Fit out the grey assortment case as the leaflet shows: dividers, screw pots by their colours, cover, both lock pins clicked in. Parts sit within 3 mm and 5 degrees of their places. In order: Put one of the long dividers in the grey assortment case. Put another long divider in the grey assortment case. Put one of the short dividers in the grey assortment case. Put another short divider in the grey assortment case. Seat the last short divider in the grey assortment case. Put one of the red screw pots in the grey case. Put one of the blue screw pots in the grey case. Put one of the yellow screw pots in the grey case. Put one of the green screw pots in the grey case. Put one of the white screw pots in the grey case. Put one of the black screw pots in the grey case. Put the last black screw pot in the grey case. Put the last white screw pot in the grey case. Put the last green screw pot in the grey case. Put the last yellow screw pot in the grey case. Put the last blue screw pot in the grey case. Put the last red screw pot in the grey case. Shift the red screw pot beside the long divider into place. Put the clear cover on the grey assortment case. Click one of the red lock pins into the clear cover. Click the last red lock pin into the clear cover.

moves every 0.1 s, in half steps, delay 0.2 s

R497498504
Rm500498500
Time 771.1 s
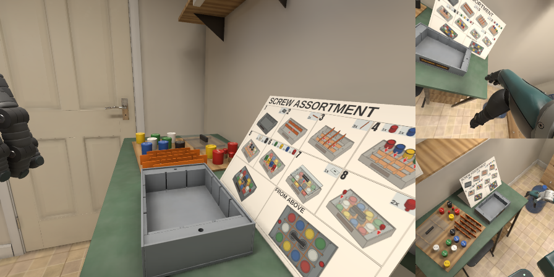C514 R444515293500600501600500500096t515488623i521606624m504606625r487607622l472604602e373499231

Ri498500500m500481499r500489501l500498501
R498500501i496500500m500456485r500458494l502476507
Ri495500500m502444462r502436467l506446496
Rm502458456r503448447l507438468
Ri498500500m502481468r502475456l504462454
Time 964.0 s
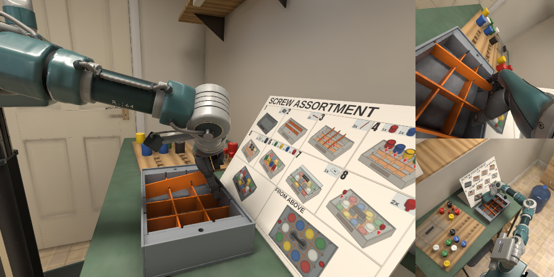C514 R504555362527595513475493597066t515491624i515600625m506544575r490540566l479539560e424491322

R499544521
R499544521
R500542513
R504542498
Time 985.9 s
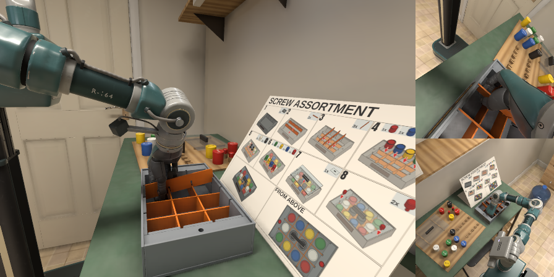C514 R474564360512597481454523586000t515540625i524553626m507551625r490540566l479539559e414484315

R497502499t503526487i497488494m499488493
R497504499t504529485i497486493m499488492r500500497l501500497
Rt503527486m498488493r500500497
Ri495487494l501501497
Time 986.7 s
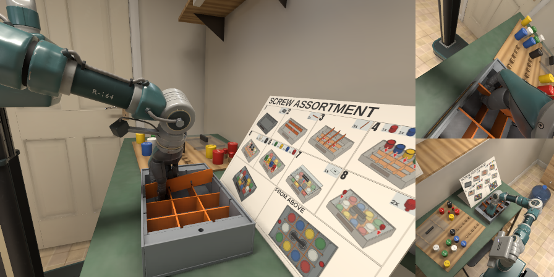C514 R474564360512597480454523586000t517544623i522551625m506543621r490541562l479540555e414484315

R494496501492500506500l500501498
R494492501490500507500r500500497
R494492501490502507500l500501499
Rr500501497l500501499
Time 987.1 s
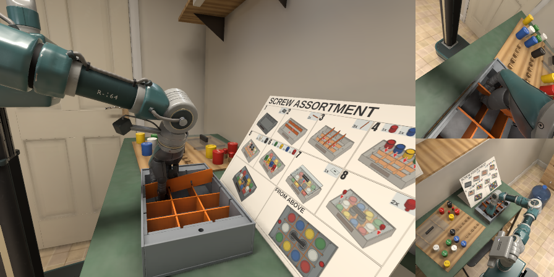C514 R474564360509597476453526584000t517544623i523551625m506544621r490542559l479540552e416486316

R492490502
Rl500501499
Rr500500498
hold
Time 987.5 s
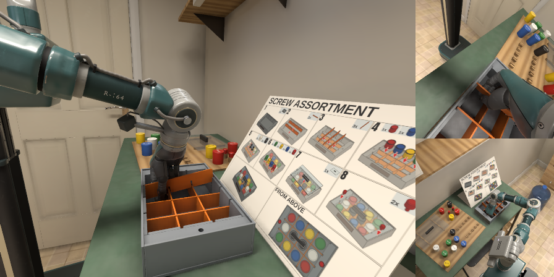C514 R474564360507596473453527584000t517544623i523552625m506544621r490543557l478542551e417486316

R492492502504502494500
R492494502506502486500
R489494501507504483500
R489496501507504483500
R492496502507506483500
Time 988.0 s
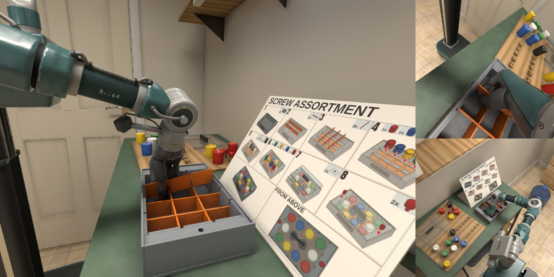C514 R474564360513596475456528585000t517544623i523552625m506544621r490544556l478542551e413484314

R492496502507504483500
R492496502505504488500
R493496504502502495500
hold
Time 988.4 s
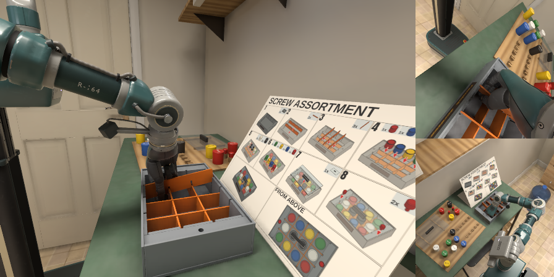C514 R474564360524595479462529588000t517544623i523551625m506544622r490543556l478542551e409480312

hold
R493496504504502494500
R493496504506504486500
R493494504507506483500
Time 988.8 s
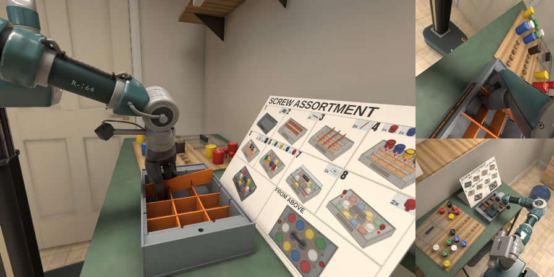C514 R474564360524595479463529588000t517544623i523551625m506544622r490543556l478542551e408479312

R493494504508506485500
R493494504506504490500
R493494504502502495500
R494494505
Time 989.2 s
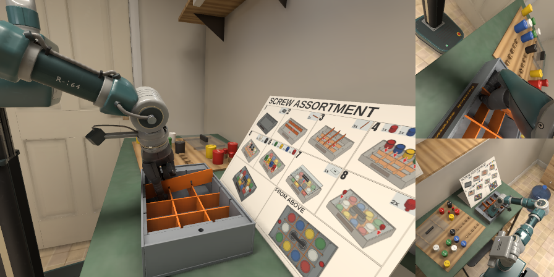C514 R475563360533593482469528591000t517544623i523550624m507545623r490543556l478542551e405476310

hold
R494494505503500496500
R494492505507504492500m498492494
R494492505509506487500e480492492
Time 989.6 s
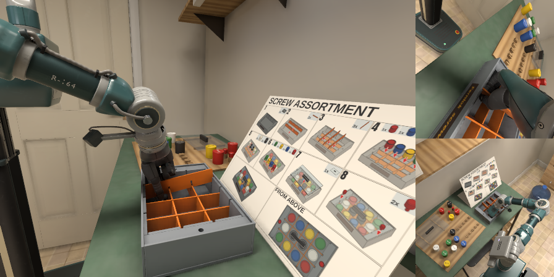C514 R475563360533593481470529591000t517544623i523550624m507545623r490543556l478542551e405476310

R492492506512508483500
R494490505512508483500t503526487m498491494
hold
R495490507504502494500m498489493
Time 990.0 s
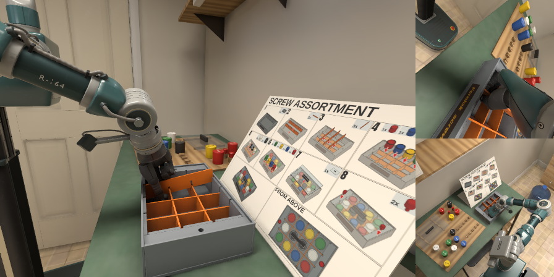C514 R475563359540591485476526594000t516544623i523550624m507547623r490543556l478542551e400474309

hold
hold
R496494506496494509500m498488492
R499496507489488522500
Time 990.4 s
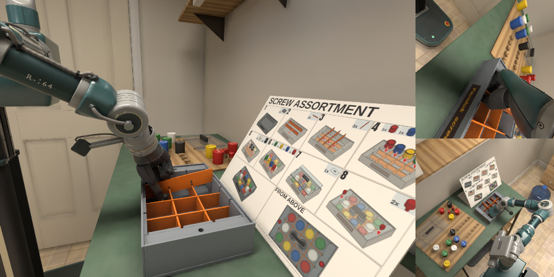C514 R475563359542590486478525594000t516544623i523550624m506547624r490543556l478542551e400473309

R499500507485484528500
R498502505486484530500t504526487m498489492
R498500505491488527500t504527486i497487494m498492494
R497500504496490522500m499492495
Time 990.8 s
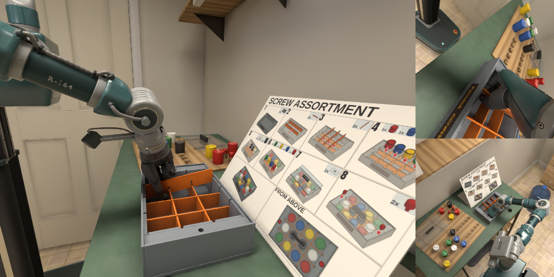C514 R475564360530594481467528590000t516544623i523550624m506545623r490543556l478542551e408479311

R497498504499492521500
R496498502501492520500
R499498503500496513500
hold
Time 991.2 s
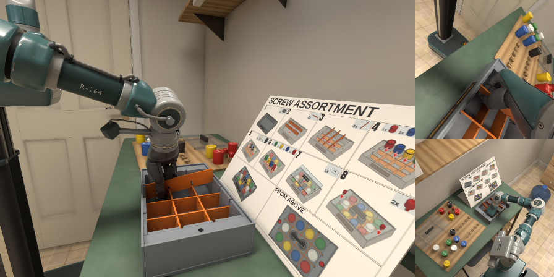C514 R474564360516597480456525586000t516544623i522551625m505543622r490544555l478542550e413483314

Rm500494496
R498498501501500502500
hold
hold
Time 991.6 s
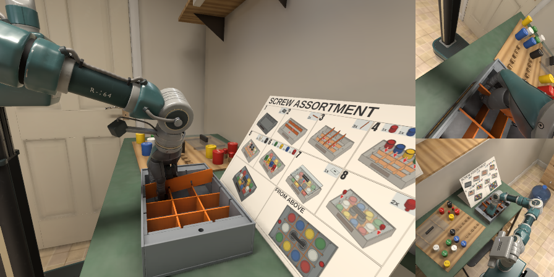C514 R474564360513597480454524586000t516544623i522551625m505543622r490543554l478542550e414484315

R496498502t502520491i498489496m499495497
Rt500507498i500496499m500498499
Rt499499500i500501500m500501500r500500501
Rt499499500i500502500r500500501
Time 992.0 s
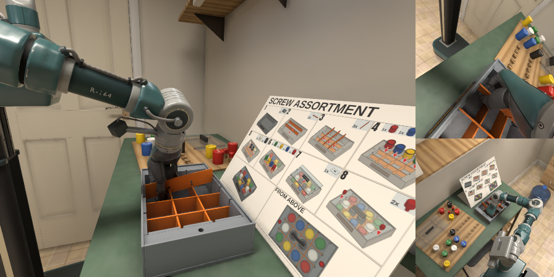C514 R474564360513597480454524585000t517544624i522551625m507543622r490544554l478542550e414483315

Rt499499500i500503500m500502500r500500499
Rt499498500i500503500m500503500r500500499
Rt499494500i500507500m501509501r500499501l500499501
Rt498491500i501511500m500512501r500497504
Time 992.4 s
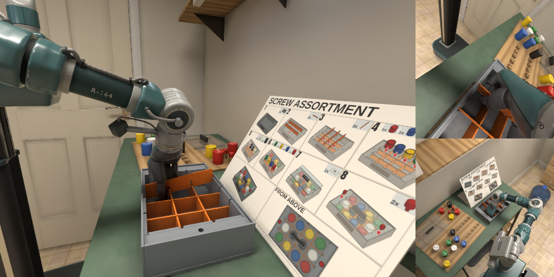C514 R474564360512597480454523586000t517542624i522553625m506544622r490544554l478542550e414484315

Ri501512500m500512502r500497508l501498505
Rt499495500i502510500m500510502r500498506l501499504
R498500501i501504500m500510503r500498511l501499506
R498490501i501497501m500510504r499499510l500499504
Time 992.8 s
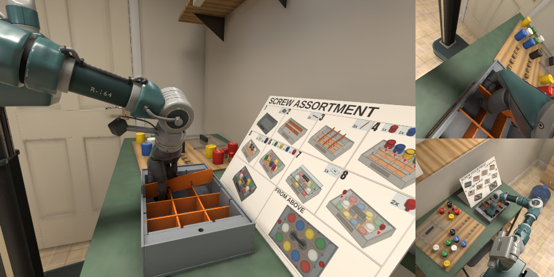C514 R474563360513597481454523586012t516533624i523565625m506554623r490542558l478540554e414483315

R498476501t499499501i500495501m500511504r499500509l500499504
R497462504m500509502r499499506
R496458505m500506501r500499504
R496456506r501500500
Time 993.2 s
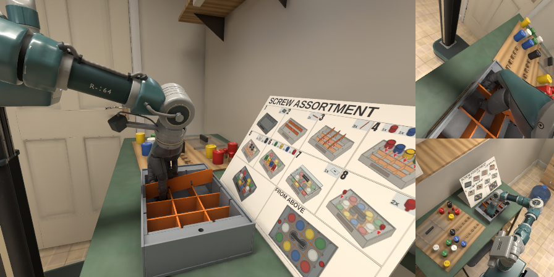C514 R474559359512597480454523586016t515532625i524562626m506563626r489541569l478539559e413483314

R497458504m500501500r501500498
R500460500m500496499
R499460498m500495499r500500498
R498462501r500500498
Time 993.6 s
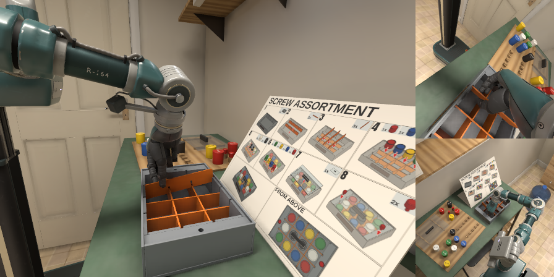C514 R474551360512597481454523586017t515532625i524562626m506566626r490540569l478539559e412481314

R498464501r500500498
R496478502
hold
hold
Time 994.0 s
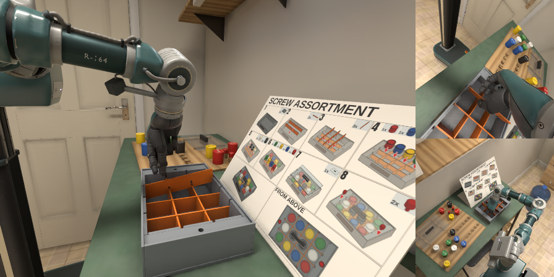C514 R474544360512597481454523586015t515532625i524562626m506562626r490540567l478539559e411480313

R498498501
R498498501501500502500
R496494502512504505500
R494492501522506511500
R493492499530508514500
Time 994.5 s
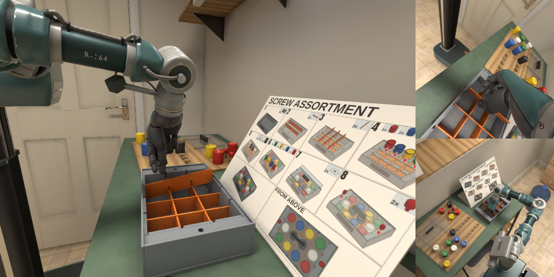C514 R474544360510598483454519587015t515532625i524562626m506562626r490540567l478539559e411480313

R493492499532508515500
R493490499534510514500
R493490499534510514500
R493492499534510514500
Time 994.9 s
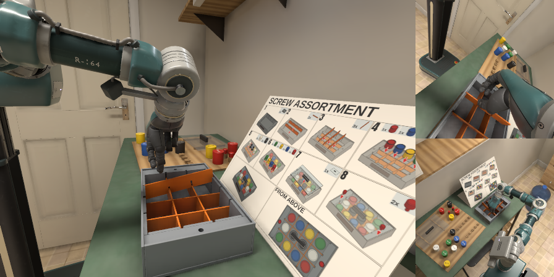C514 R473543361500600505458495591015t515532625i524562626m506562626r490540567l478539559e410480313

R491492500534508514500
R491492500536508513500
R491492500536508513500
R494494501532508511500
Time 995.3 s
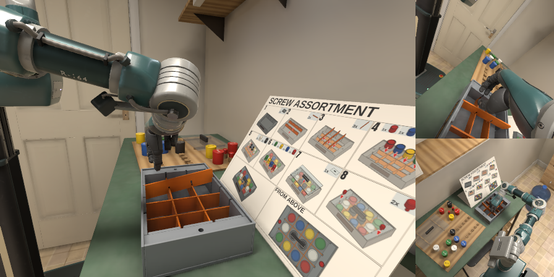C514 R471541361491595530466469589015t515532625i524562626m506562626r490540567l478539559e410480313

R494494501527508509500
R494496501516506505500
hold
hold
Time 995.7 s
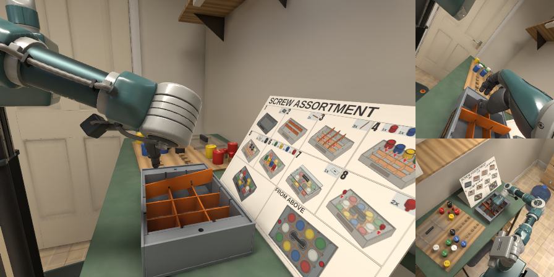C514 R470540361487587548473450582015t515532625i524562626m506562626r490540567l478539559e411481313

hold
Rt500499500i500502500
Rt500490501i500513502m500507501r500499504l501500501
Rt500474502i499529502m500521503r499501525l501498514
Rt500464500i499534500m499535501r497526550l499510538
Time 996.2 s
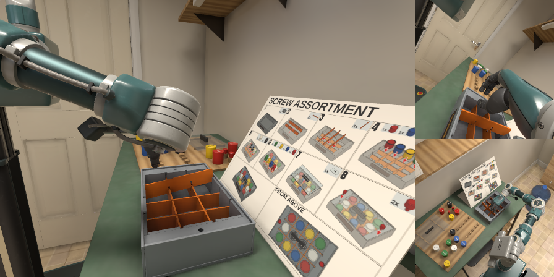C514 R470540361487587548473450582020t515530625i524565626m506563626r490540567l479539560e411481313

Rt501468498i497530497m498535499r496555550l494542547
Rt501479496i498517496r498564529l492562529
Rm499512497l494552507
Rm499504499l499526495
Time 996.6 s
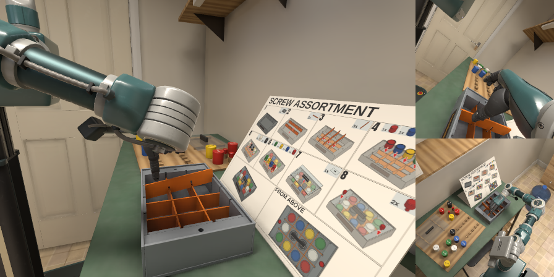C514 R470540361487587548473450582095t515493624i521603625m505602627r487587624l474575609e411481313

Ri500501500r500506498l500509496
Rr500503499l500505497
Rl500504498
hold
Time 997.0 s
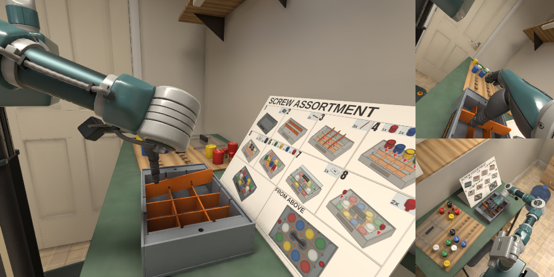C514 R470540361487587548473450582096t515488623i521606624m504606626r487606622l472600605e411481313

Rt499509501i500495501m500495500r500494500l500493503
Rt499515501i500489501m500489500r500488500l500490505
Rt500515501i500488501m500489500r500488500l500490504
Rt500505500i500489500m500489500r500488500l500496501
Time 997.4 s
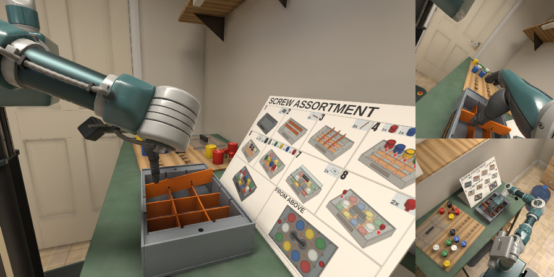C514 R470540361487587548473450582089t515496624i521600625m504601626r487601622l473595607e411481313

Rt500504500i500496500m500495500r500495500l500498501
Rt500502500i500496500m500495500r500495500
Rt500504500i499500500m500501500r500498500
Rt500510500i500496500m500498500
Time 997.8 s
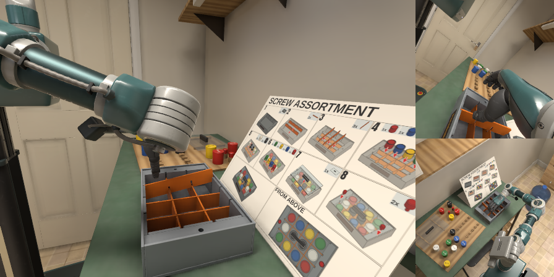C514 R470540361487587548473450582072t515504624i521590626m504591626r487591622l472591609e411481313

Rt500501500i500499500m500499500
Rt500506500i500496500m500496500
Rt500495500i500501500m500498500
R496498502500498500500i500501500
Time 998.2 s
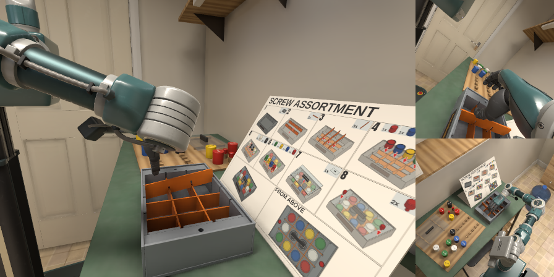C514 R470540361487587548473450582063t515510625i521587626m504589626r487589622l473590609e411481313

hold
R499498503
hold
hold
R496498502
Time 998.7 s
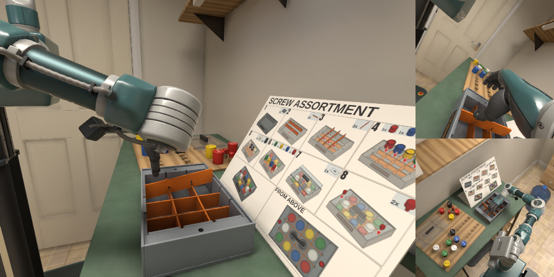C514 R470540362486587548472450582068t515506625i521588626m504588626r487589622l473590609e411482313

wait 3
R497498504e504504503
Re506504504
Re505502502
Re505502502
Re504504503
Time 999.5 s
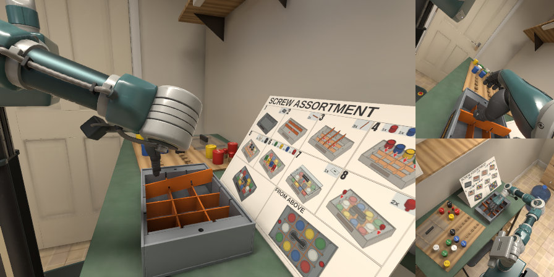C514 R470539362486587548472450582068t515506625i521588626m504588626r487589622l473590609e411481313

Re505506502
R499504503503498501500
R499518503511498504500e518522509
R498534501516500505500
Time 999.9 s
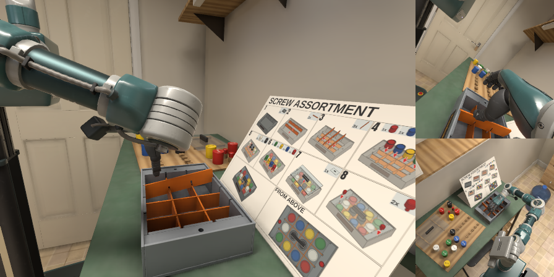C514 R470540362486587548472450582068t515506625i521588626m504588626r487589622l473590609e412482313

R498542501516500505500e519546515
R497542499513500504500e482634514
R497546499511500504500e480642517
R494548492511504504500
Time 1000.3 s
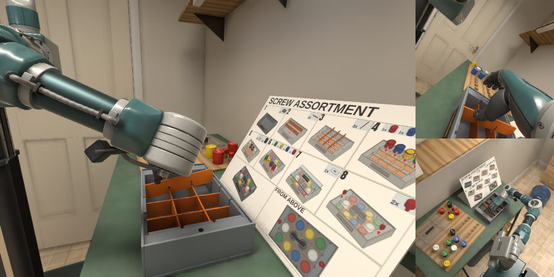C514 R471545363483581556473442577068t515506625i521588626m504588626r487589622l473590609e415489316

R491540478
hold
hold
R498496505
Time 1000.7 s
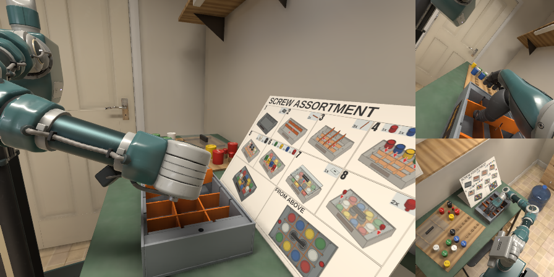C514 R471552362482577561475437573069t515505625i521588626m504588626r487589622l473590609e412505318

R496502505
R491512505502500499500
R488520506503500501500
R490520507
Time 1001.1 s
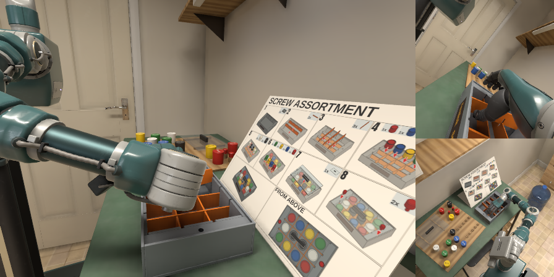C514 R470553362483578561475437574069t515505625i521588626m504588626r487589622l473590609e412506318

R493516508502500499500
R493512508502500499500
R493510508
R494506510
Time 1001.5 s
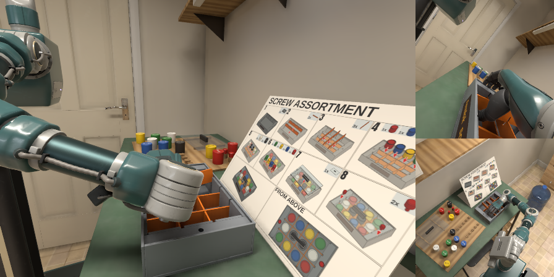C514 R469557363482576562476436572069t515505625i521588626m504588626r487589622l473590609e411509319

R494502510
R494502510
R494502510
R493502508503500501500
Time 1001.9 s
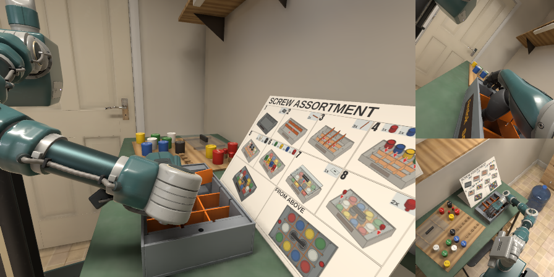C514 R469558365482576562476436572068t515505624i521588626m504588626r487589622l473590609e411509319

hold
hold
R495502507497500499500t500501500i500499500m500498500r500499500l500499500
R495502507495500498500t500504500m500499500r500494500l500495500
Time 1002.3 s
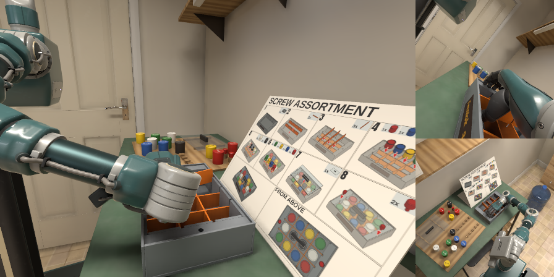C514 R468558365482576562476435572069t515504624i521588626m504588626r487589622l473590609e411509318

R495500507492500497500t501512500i500495500m500497499
R496498506492500497500t501520499i500492500m500496499l500497500
R495494507492500497500t501522499i500491500m500495499
R495494507492500497500t501514500i500496500m500497500
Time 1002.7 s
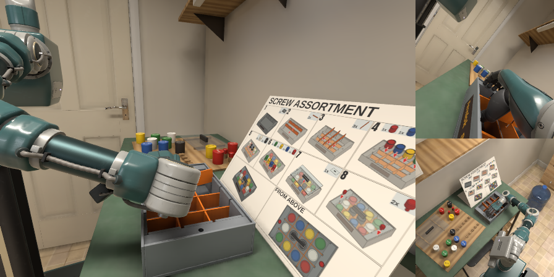C514 R468558365483580558475440576067t515505624i521586626m504587625r487584622l473585609e411506317

R495494507t501513500i500498500
Rt501513500
Rm500498501
Rt501515500
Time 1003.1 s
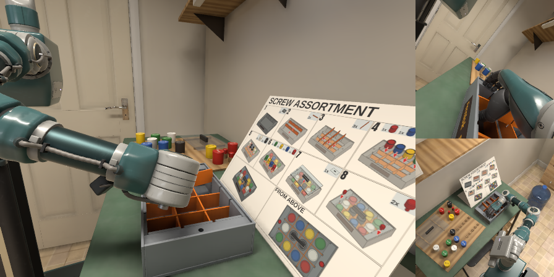C514 R468558365484582556474442577068t515503624i521586625m504587625r487583622l473585609e410505316

hold
R496494506494500496500
R495494507491500496500t501516500i500497500m500497500
R495492507489500496500
R495494507489500496500t500518500
R496494506t501521499i500497500
